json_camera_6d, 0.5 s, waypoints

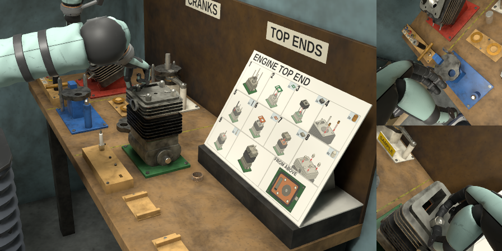R -138 -98 1299, -2 90 44, 80 -25 54, 4, tips 11 27 91, 16 49 92, 6 38 53. L -337 -236 1447, 17 98 6, 43 -2 -90, 32, tips 13 -16 105, 20 -61 105, 5 -62 105. Base. Camera 1477, 2 -90 -44
{"right": {"position": [-0.138, -0.098, 1.299], "rotation": [-0.595, -0.364, 0.717, 0.803, -0.251, 0.540], "gripper": 0.004, "thumb": [0.011, 0.027, 0.091], "index": [0.016, 0.049, 0.092], "middle": [0.006, 0.038, 0.053]}, "left": {"position": [-0.337, -0.236, 1.447], "rotation": [0.888, -0.177, 0.424, 0.427, -0.019, -0.904], "gripper": 0.032, "thumb": [0.013, -0.016, 0.105], "index": [0.020, -0.061, 0.105], "middle": [0.005, -0.062, 0.105]}, "base": [0.000, 0.000, 0.000]}

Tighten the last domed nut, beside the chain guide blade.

{"right": {"position": [-0.138, -0.097, 1.299], "rotation": [-0.441, -0.402, 0.802, 0.898, -0.181, 0.402], "gripper": 0.000, "thumb": [0.018, 0.046, 0.079], "index": [0.019, 0.031, 0.079], "middle": [0.006, 0.038, 0.053]}, "left": {"position": [-0.337, -0.236, 1.447], "rotation": [0.888, -0.178, 0.423, 0.427, -0.018, -0.904], "gripper": 0.033, "thumb": [0.012, -0.016, 0.105], "index": [0.020, -0.061, 0.106], "middle": [0.005, -0.062, 0.105]}, "base": [0.000, 0.000, 0.000]}
